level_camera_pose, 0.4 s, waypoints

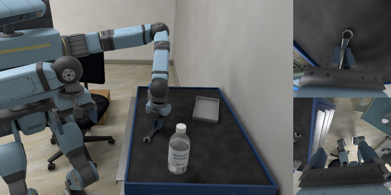R -212 399 566, 0 100 0, -82 0 -57, 94. L 52 567 793, 0 100 0, 88 0 -47, 13. Camera 742, 0 48 88, 100 0 0
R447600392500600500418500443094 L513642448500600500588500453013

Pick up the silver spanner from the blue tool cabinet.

L501634445507600499579494439000
